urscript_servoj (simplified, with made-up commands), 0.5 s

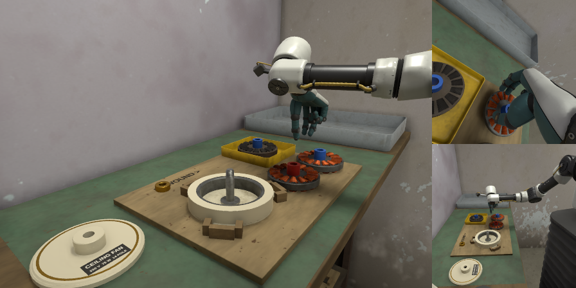R joints 7 48 81 10 -97 100, 342 -640 102, 1 0 -100, -32 -95 0, 43, tips 15 18 124, 24 76 125, 6 76 125, -10 40 66, -22 39 60. Torso joints 455. Base. Camera 231 122 295, 42 -86 -29, -90 -43 -3
servoj([0.1212, 0.8297, 1.4117, 0.1812, -1.6996, 1.7369])
rq_move(140)
set_thumb([0.015, 0.018, 0.124])
set_index([0.024, 0.076, 0.125])
set_middle([0.006, 0.076, 0.125])
set_ring([-0.010, 0.040, 0.066])
set_little([-0.022, 0.039, 0.060])
set_torso([0.455])
set_base([0.000, 0.000, 0.0000])

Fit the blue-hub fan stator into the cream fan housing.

servoj([-0.0186, 0.9007, 1.5031, 0.3281, -1.8289, 2.0379])
set_thumb([0.015, 0.017, 0.124])
set_little([-0.021, 0.039, 0.060])
set_base([0.000, 0.000, -0.0001])
